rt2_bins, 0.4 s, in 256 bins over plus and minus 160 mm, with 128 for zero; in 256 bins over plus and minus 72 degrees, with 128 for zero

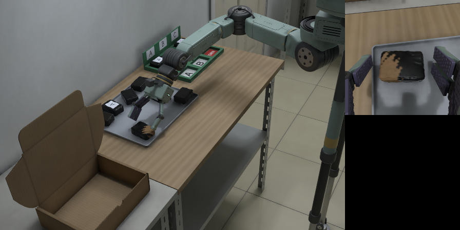R 695 402 57, 14 73 -66, 98 -18 0, 89. Base. Camera -66 1415 999, 43 -68 -59, -86 -50 -5

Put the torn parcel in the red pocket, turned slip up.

0 127 127 111 128 128 128 65 128 128 128
